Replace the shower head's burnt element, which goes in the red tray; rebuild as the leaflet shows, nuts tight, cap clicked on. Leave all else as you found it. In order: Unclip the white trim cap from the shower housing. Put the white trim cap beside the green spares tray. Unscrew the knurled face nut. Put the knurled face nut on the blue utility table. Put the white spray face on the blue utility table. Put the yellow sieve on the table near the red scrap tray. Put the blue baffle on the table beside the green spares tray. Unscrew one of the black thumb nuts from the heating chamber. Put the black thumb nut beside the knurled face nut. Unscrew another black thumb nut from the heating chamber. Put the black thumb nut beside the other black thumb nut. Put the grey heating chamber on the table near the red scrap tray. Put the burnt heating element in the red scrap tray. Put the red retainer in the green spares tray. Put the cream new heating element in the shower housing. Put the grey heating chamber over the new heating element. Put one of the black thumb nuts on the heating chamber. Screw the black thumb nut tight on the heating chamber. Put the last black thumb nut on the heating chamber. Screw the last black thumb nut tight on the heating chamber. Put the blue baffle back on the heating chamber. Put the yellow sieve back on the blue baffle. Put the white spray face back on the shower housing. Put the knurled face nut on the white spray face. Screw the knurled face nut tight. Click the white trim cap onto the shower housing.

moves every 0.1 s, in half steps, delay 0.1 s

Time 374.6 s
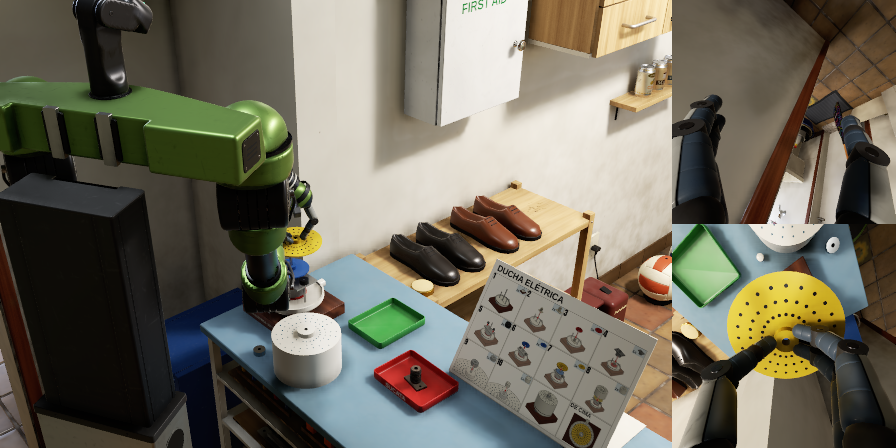C530 R472754683500600504403501476017t500483645i512518646m488517646e462737598 L289758729478588543463533413126t500575645i512426647m488426647e338727643

R491536524498500504500
R500522507
R502508499
hold
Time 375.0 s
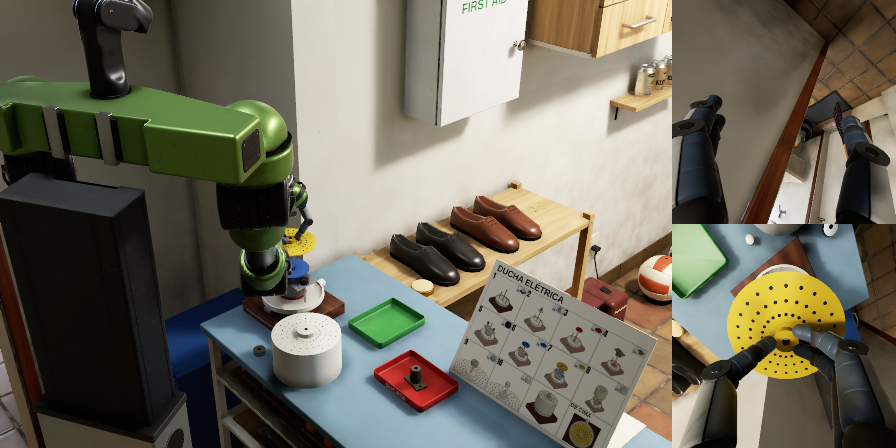C530 R469760690498600501403498476017t500483645i512518646m488517646e461733603 L289758729479588543463533413126t500575645i512426647m488426647e338727643

hold
hold
R499506498498500497500
R498512497496500493500
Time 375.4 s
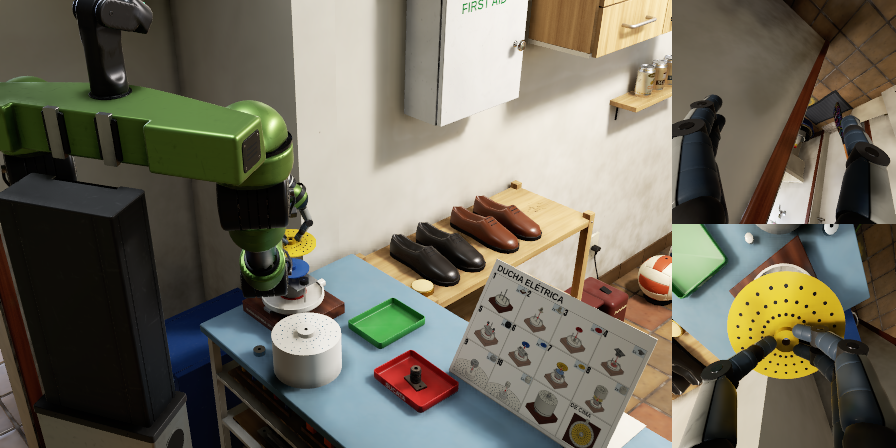C530 R469761690498600501403498475017t500483645i512518646m488517646e461733603 L289758729479588543463533413126t500575645i512426647m488426647e338727643

R498516497496500493500
R498514497
R501512497
R501512497
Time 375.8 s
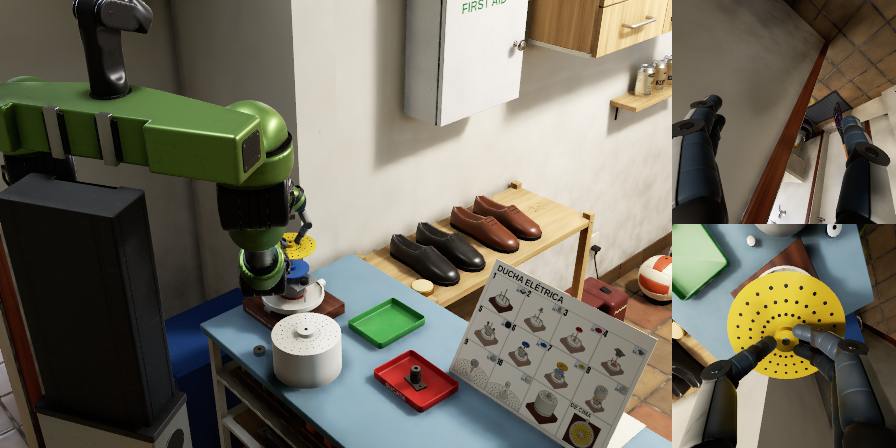C530 R469763690501600499403501476017t500483645i512518646m488517646e460733603 L289758729479588543463533413126t500575645i512426647m488426647e338727643

R502510496
R502508496
hold
hold
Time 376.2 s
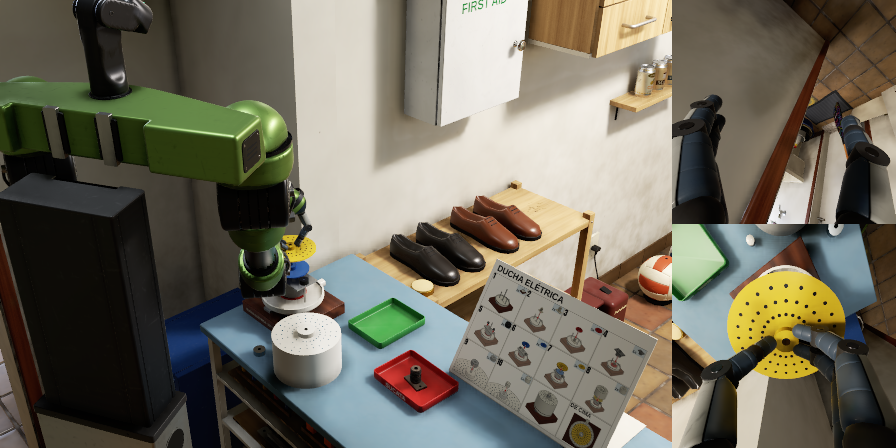C530 R469765690501600499403501476017t500483645i512518646m488517646e460733603 L289758729479588543463533413126t500575645i512426647m488426647e338727643

R501500497
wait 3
R501510497
R502524496
R502536496
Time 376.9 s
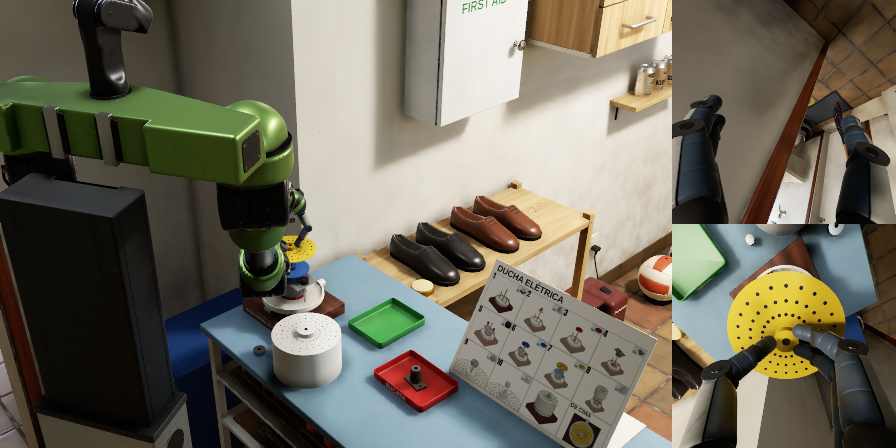C530 R469765690501600499403501476017t500483645i512518646m488517646e460733603 L289758729479588543463533413126t500575645i512426647m488426647e338727643

R502538496
R501528497
hold
hold
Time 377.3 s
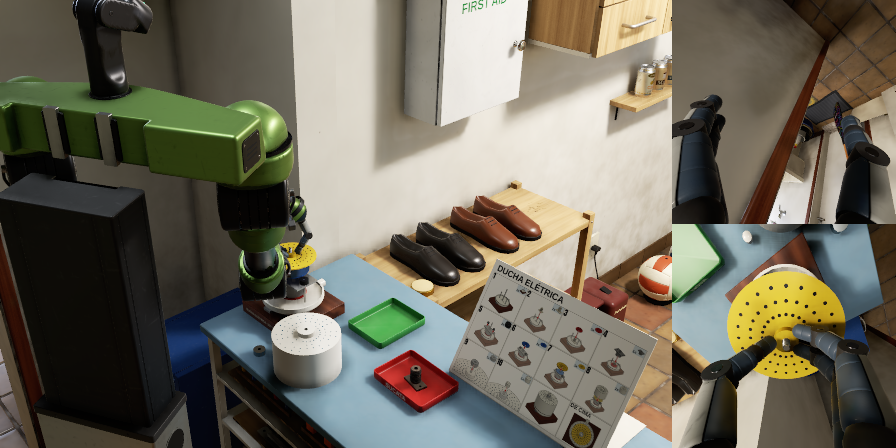C530 R469771690501600499403501476017t500483645i512518646m488517646e460734602 L289758729479588543463533413126t500575645i512426647m488426647e338727643

hold
hold
R502508496
R502518496
R502524496
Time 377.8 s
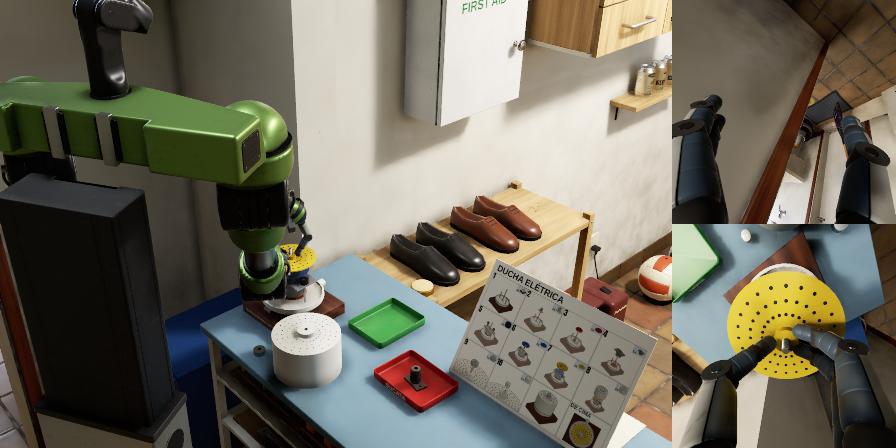C530 R469772690501600499403501475017t500483645i512518646m488517646e460734601 L289758729479588543463533413126t500575645i512426647m488426647e338727643

R501524497
R501520497
R501514497
hold
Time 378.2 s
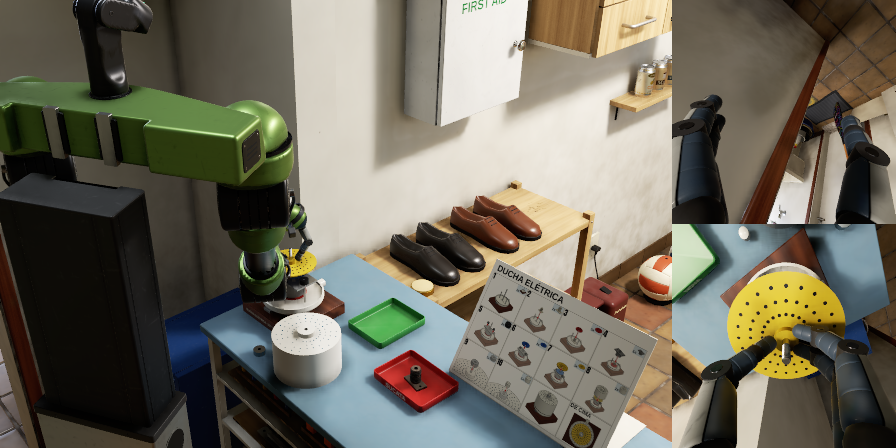C530 R469776690501600499403501476017t500483645i512518646m488517646e460735601 L289758729479588543463533413126t500575645i512426647m488426647e338727643

hold
R502500496
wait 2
Rt500506498i500495498m500495498
Rt500499500i500499500m500499500
Rt500498500i500502500m500501500
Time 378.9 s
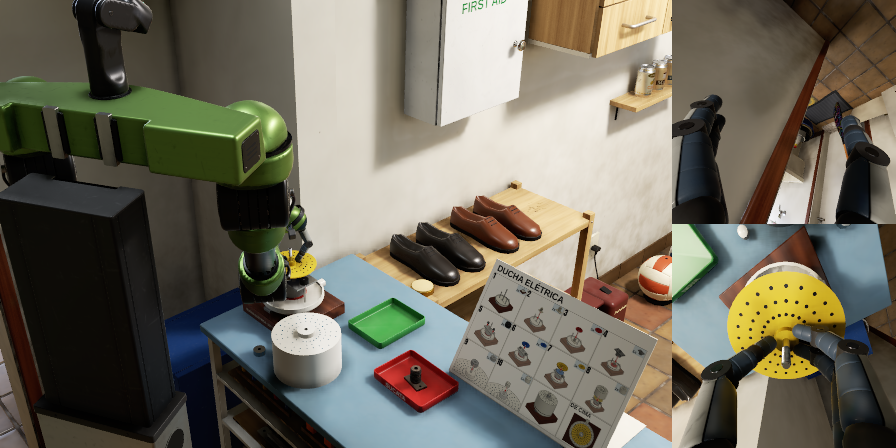C530 R469777690501600499403501475017t500483645i512518646m488517646e460735601 L289758729479588543463533413126t500575645i512426647m488426647e338727643

Rt500497500i500503500m500503500
Rt500497500i500504500m500504500
Rt500495500i500505500m500506500
Rt500493501i500506501m500506501
Rt500493501i500506501m500507501
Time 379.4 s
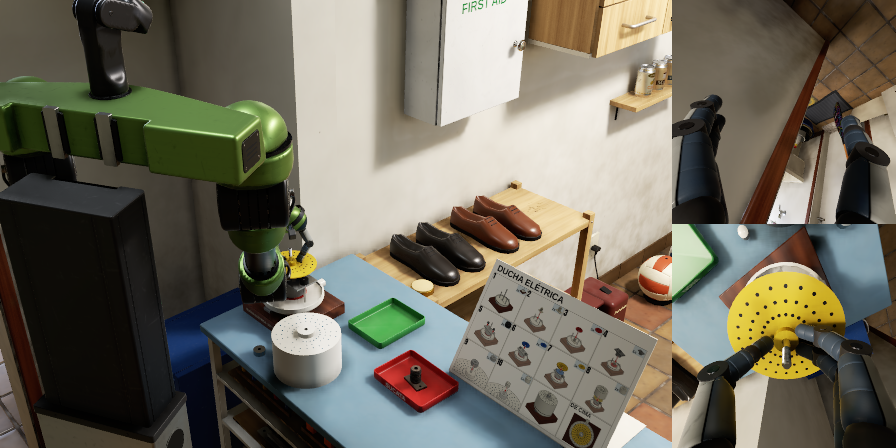C530 R469777690501600499403501476024t500479645i512521646m488520646e460735601 L289758729479588543463533413126t500575645i512426647m488426647e338727643

Rt500494501i500505501m500506501
R501502497i500505501m500505501
R501488497m500504501
R501464497t500502499i500499500m500499500
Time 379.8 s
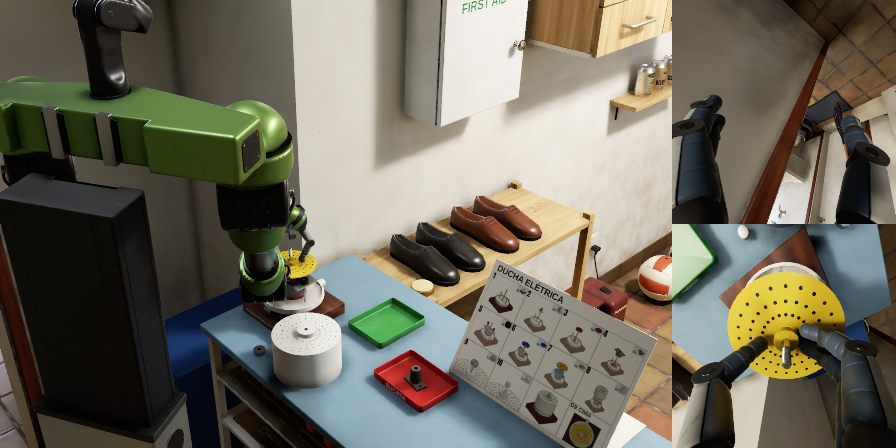C530 R469777690501600499403501476036t500473645i512526646m488526646e460735601 L289758729479588543463533413126t500575645i512426647m488426647e338727643

R501428494t500502500i500499500m500499500
R503394489t500498500i500501500m500502500
R509394461t500493500i500506500m500506500
R517422421t500491500i500508500m500508500
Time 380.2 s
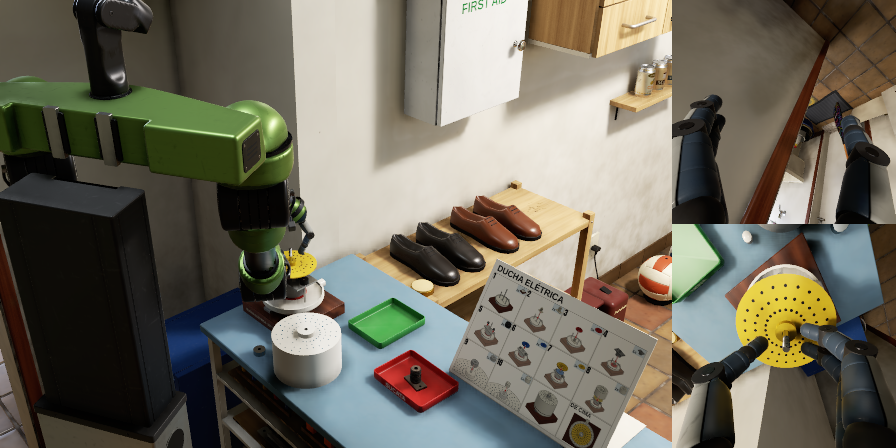C530 R469769689501600499403501476036t500474645i512526647m488526646e460734602 L289758729479588543463533413126t500575645i512426647m488426647e338727643

R525466384
R531504359
R533526351
R533536348
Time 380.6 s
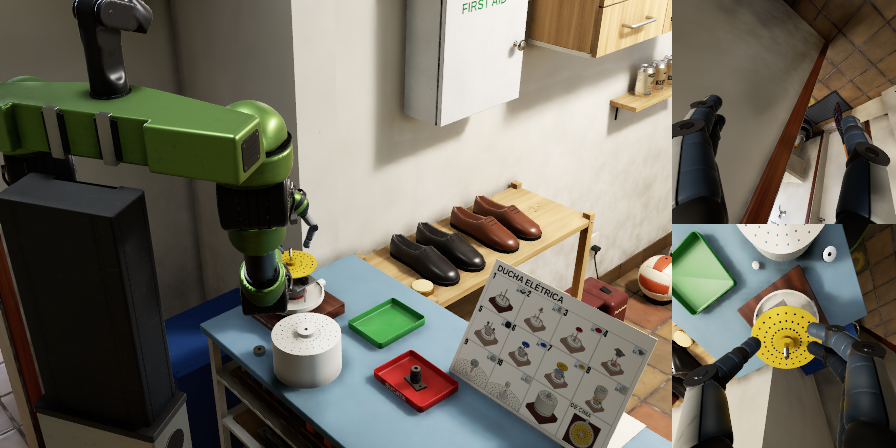C530 R472760676501600500403501475051t500465645i512533647m488534647e462740592 L289758729479588543463533413126t500575645i512426647m488426647e338727643

R531542349500500500500
R531544352
R530550357
R528558370499500503500
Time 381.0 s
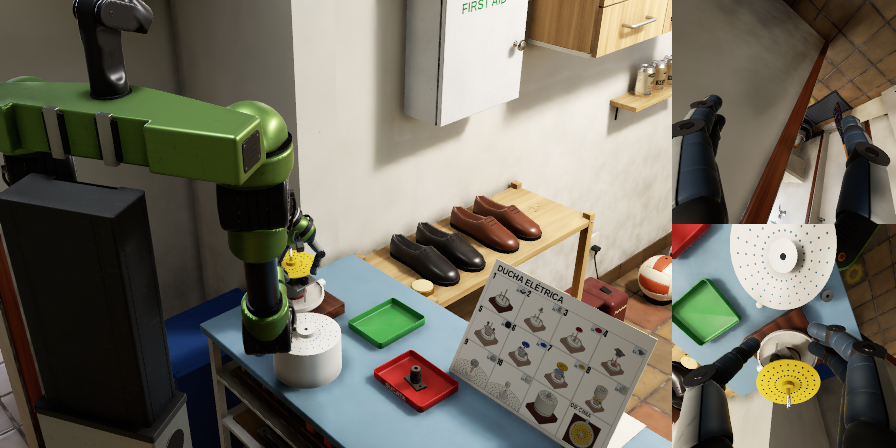C530 R476766652501600500403501475052t500465645i512534647m488534646e464748570 L289758729479588543463533413126t500575645i512426647m488426647e338727643

R522566395
R514568428
R508556460
R505536481
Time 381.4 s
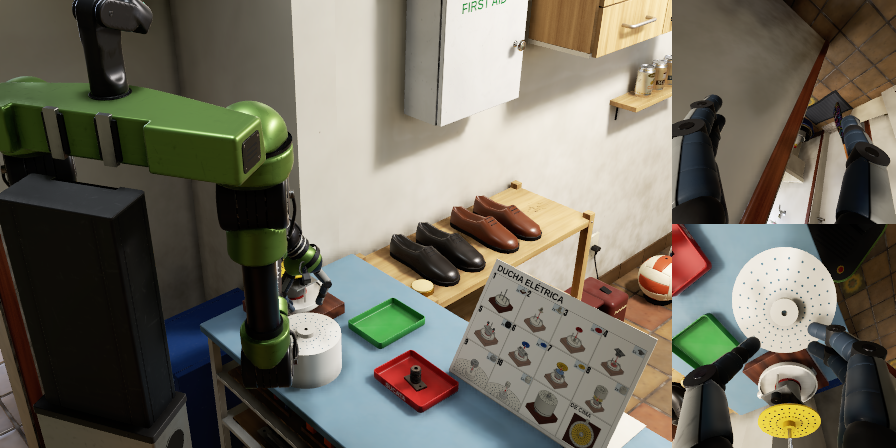C530 R480776635500600500403500475052t500465645i512534647m488534646e466751550 L289758729479588543463533413126t500575645i512426647m488426647e338727643

hold
hold
hold
hold
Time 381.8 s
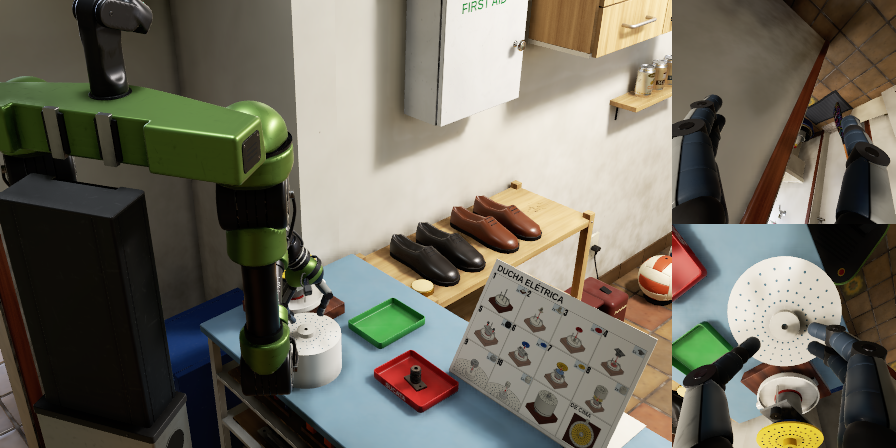C530 R480780633500600500403500475052t500465645i512534647m488534646e466751546 L289758729479588543463533413126t500575645i512426647m488426647e338727643

R501520497
R502540496502500499500
R501552497
R502550496
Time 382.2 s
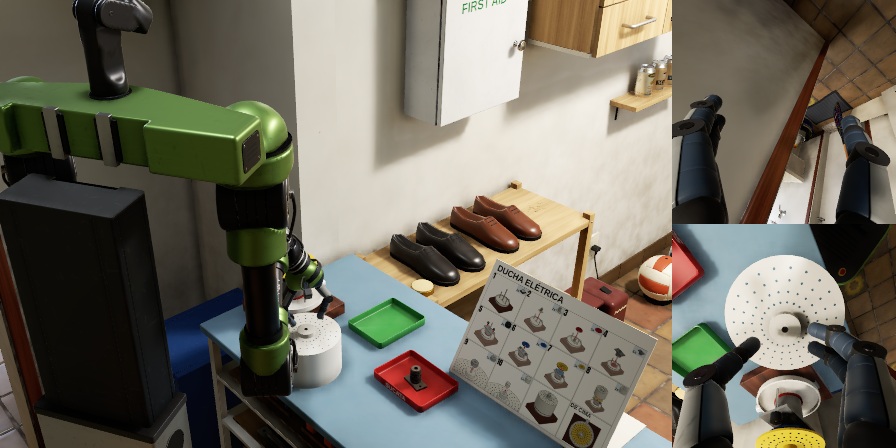C530 R480784633500600500403500475052t500465645i512534647m488534646e466751546 L289758729479588543463533413126t500575645i512426647m488426647e338727643

R501538497
R501528497
R501520497
R501514497
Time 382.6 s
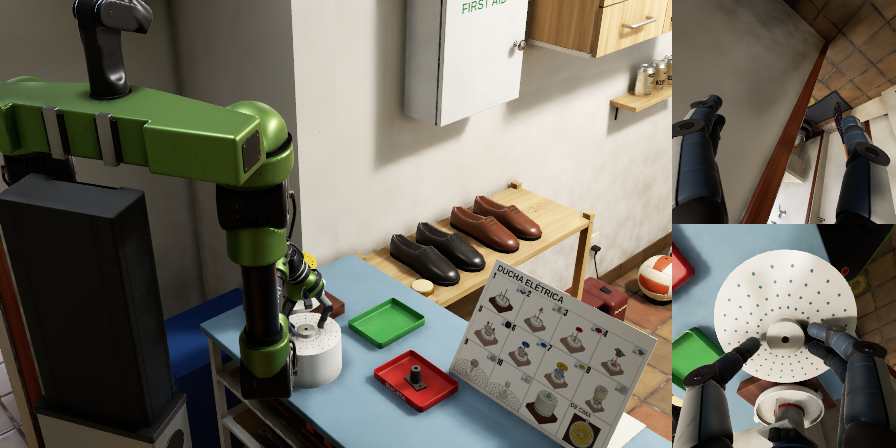C530 R480790633500600500403500475052t500465645i512534647m488534646e466751544 L289758729479588543463533413126t500575645i512426647m488426647e338727643

hold
hold
Rt500504500i500496500m500496500
Rt500505500i500495500m500495500
hold
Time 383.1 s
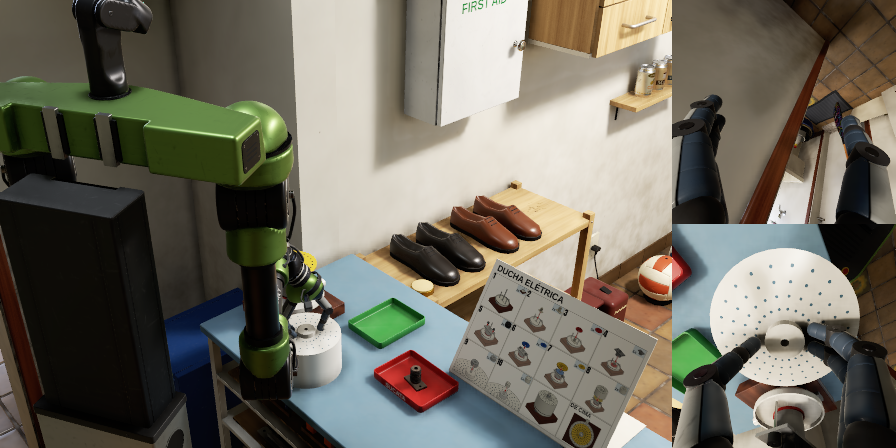C530 R480791633500600500403500475050t500466645i512533647m488533647e466751543 L289758729479588543463533413126t500575645i512426647m488426647e338727643

Rt500505500i500495500m500495500
Rt500505500i500495500m500495500
Ri500495500m500495500
Rt500505500i500495500m500495500
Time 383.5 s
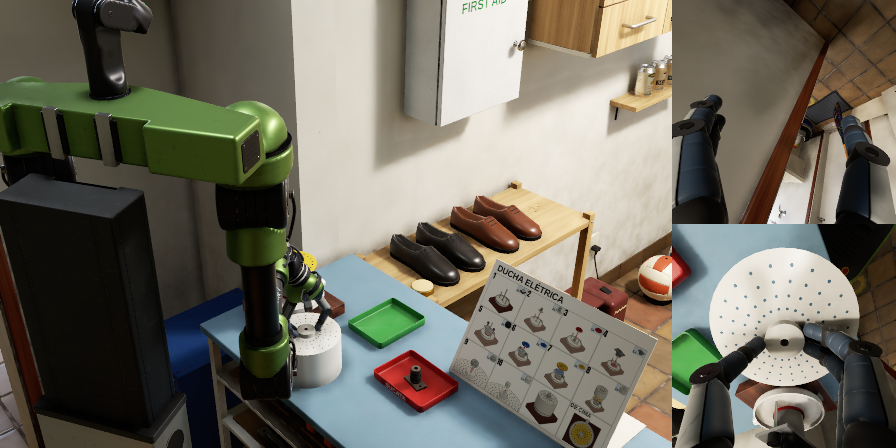C530 R480791633500600500403500475039t500472645i512529647m488528647e466751543 L289758729479588543463533413126t500575645i512426647m488426647e338727643

Rt500499500i500495500m500499500
Rt500503499i500498499m500497499
Rt500509497i500493498m500493498
Rt500516495i500489497m500488497
Rt500517495i500488497m500488497
Rm500488497
Rm500487497
R501498497
R501496497
hold
R501494497
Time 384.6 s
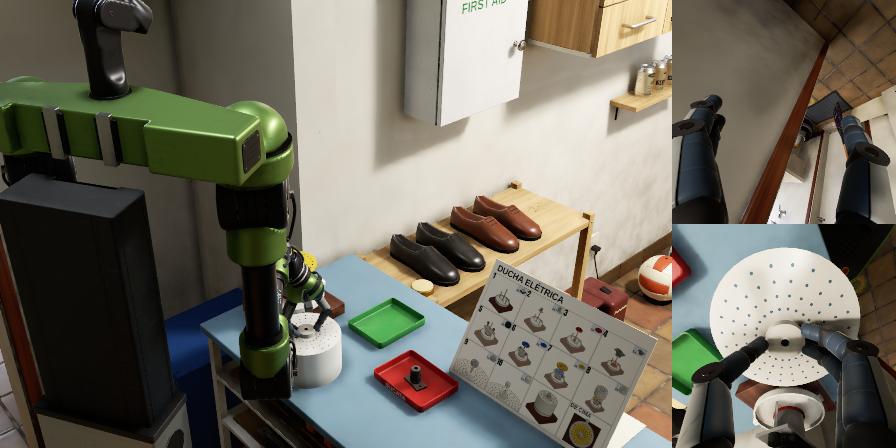C530 R480791633500600500403500475034t500475645i512526646m488526646e466751543 L289758729479588543463533413126t500575645i512426647m488426647e338727643

R501492497
R501490497
R501488497
R501482497
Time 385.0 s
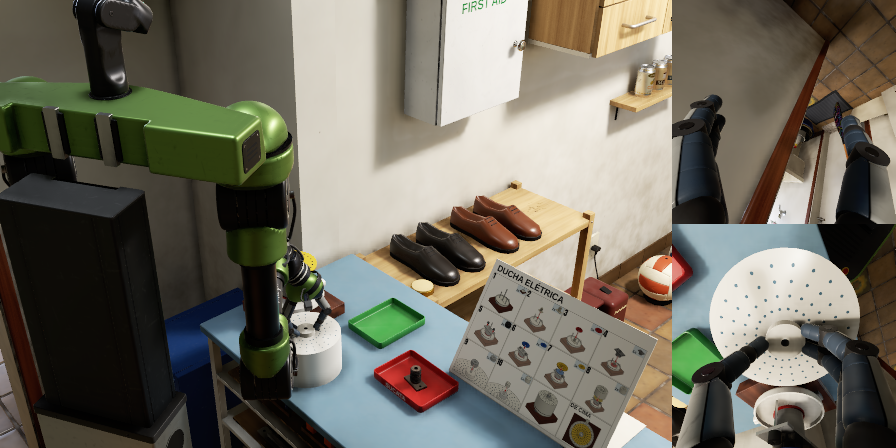C530 R480790633500600500403500475034t500475645i512526646m488526646e466751543 L289758729479588543463533413126t500575645i512426647m488426647e338727643

R502476496
R502468496
R502466496
R502474499
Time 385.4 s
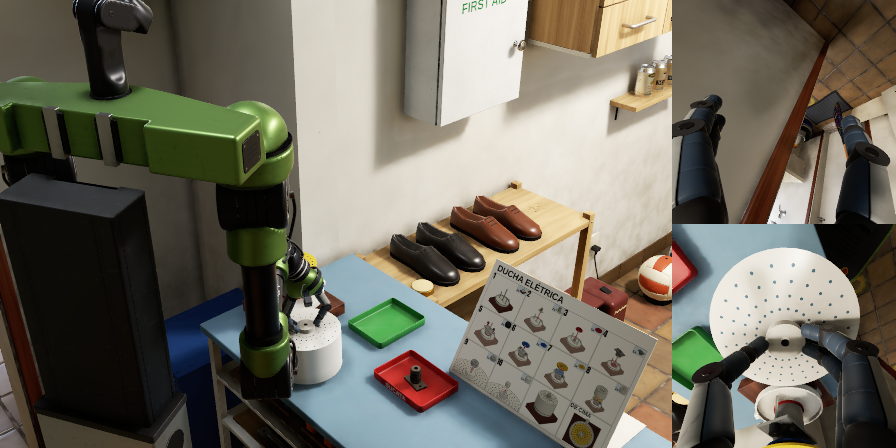C530 R480787632500600500403500475034t500475645i512526646m488526646e466751544 L289758729479588543463533413126t500575645i512426647m488426647e338727643

R502484499
hold
R501496497
hold
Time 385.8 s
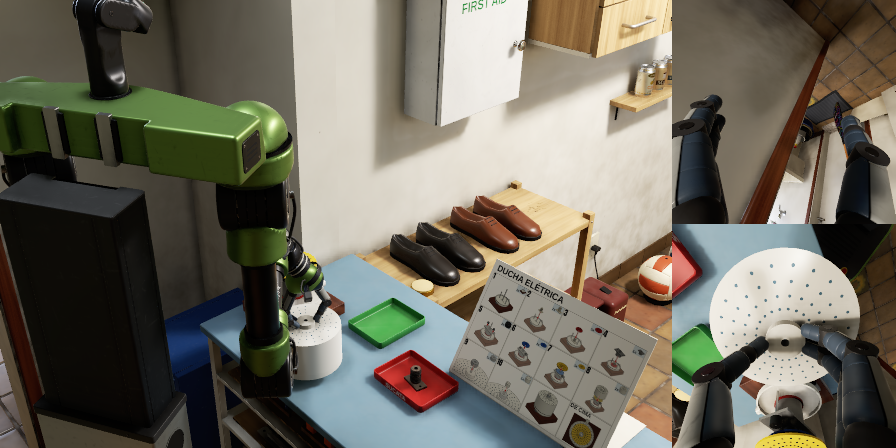C530 R480784633500600500403500475034t500475645i512526646m488526646e466751545 L289758729479588543463533413126t500575645i512426647m488426647e338727643

hold
R499480503500498500500
R499460510
R496430521500494500500
R495406529502490499500
R493384537505484497500
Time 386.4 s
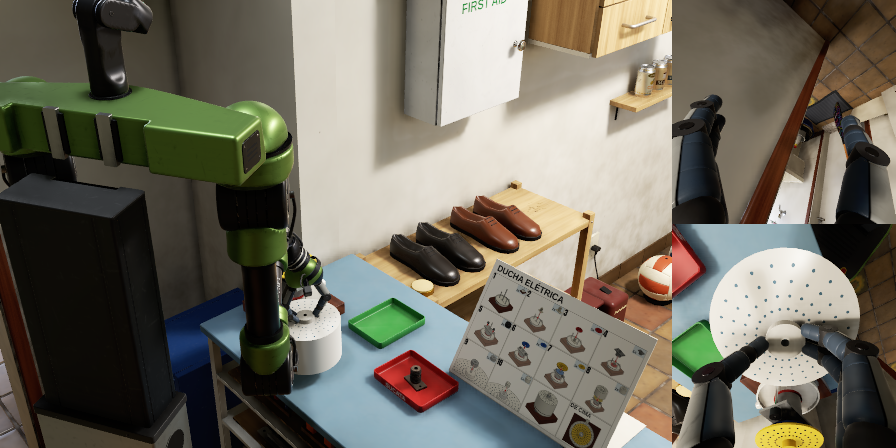C530 R480780634500600500403500474034t500475645i512526646m488526646e466751547 L289758729479588543463533413126t500575645i512426647m488426647e338727643

R491374539510480496500
R491368539512478493500
R490366541515476491500
R489368547514476489500
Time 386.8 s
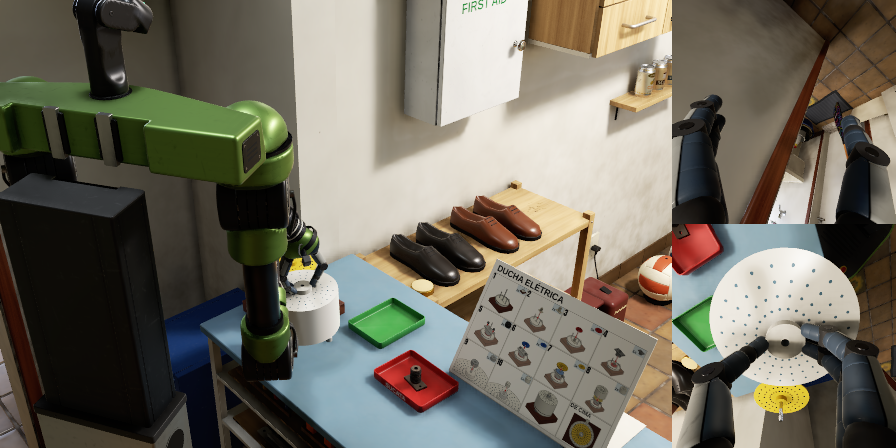C530 R479761641502600504406503465034t500475645i512526646m488526646e465751558 L289758729479588543463533413126t500575645i512426647m488426647e338727643

R486374558513476490500
R484388573507478493500
R481402591505480497500
R477424608500482500500
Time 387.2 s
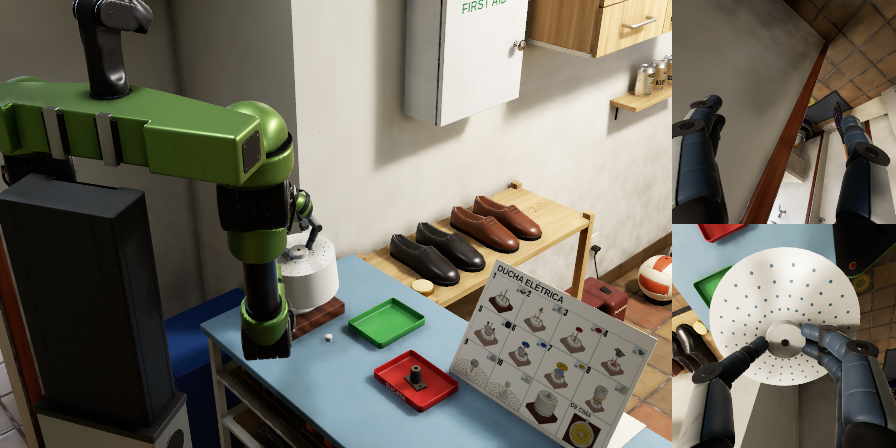C530 R477742650507599512412511454034t500475645i512526646m488526646e464748573 L289758729479588543463533413126t500575645i512426647m488426647e338727643

R476442621497484502500
R474458629493486504500
R473470632490490506500
R475488623485494509500
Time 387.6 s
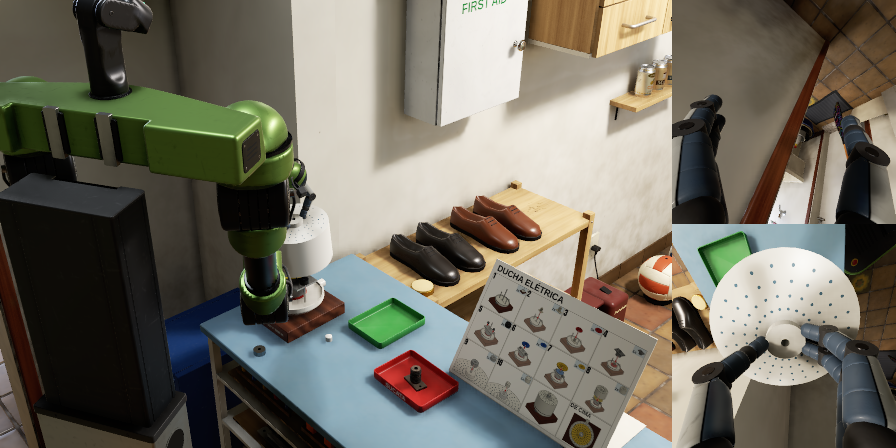C530 R473732668505599510416510446034t500475645i512526646m488526646e461740592 L289758729479588543463533413126t500575645i512426647m488426647e338727643

R479504611483498510500
R485524582486500508500
R491536550491500505500
R498532523
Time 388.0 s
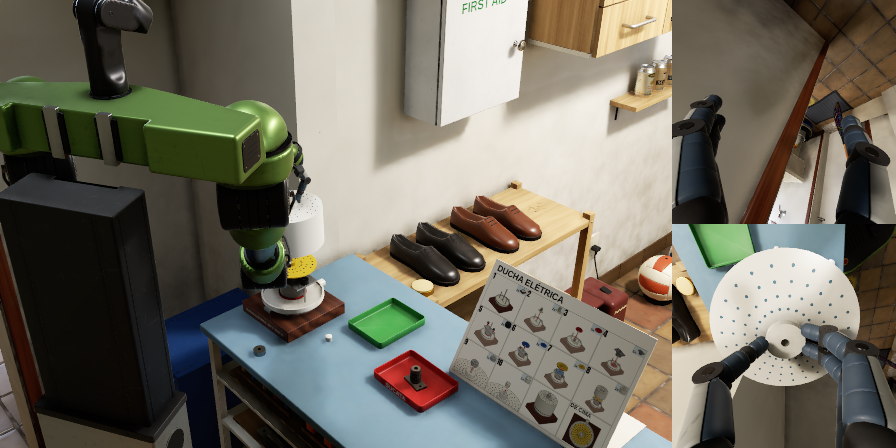C530 R469732687501600501418501443034t500475645i512526646m488526646e461729608 L289758729479588543463533413126t500575645i512426647m488426647e338727643

hold
R502506499
hold
hold
